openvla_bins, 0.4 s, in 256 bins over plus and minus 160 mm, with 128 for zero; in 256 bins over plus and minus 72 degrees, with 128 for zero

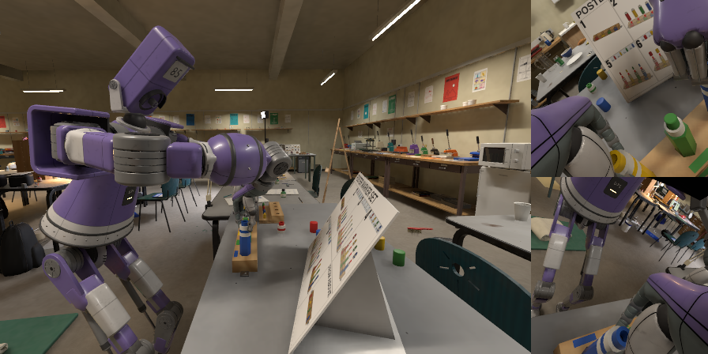R -60 140 680, 1 99 15, -69 -10 71, 14, tips 15 26 124, 15 67 125, 7 44 73, -10 40 65. L -66 116 839, 1 99 15, -99 -1 15, 15, tips 16 -25 124, 15 -67 126, 6 -44 74, -10 -40 66. Base. Camera 1181, -1 -99 -15

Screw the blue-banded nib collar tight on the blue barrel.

128 128 128 129 196 138 1 129 135 125 129 121 125 128 128 126 128 128 125 128 128 128 129 197 138 0 129 112 122 130 143 121 128 128 124 128 128 125 128 128 128
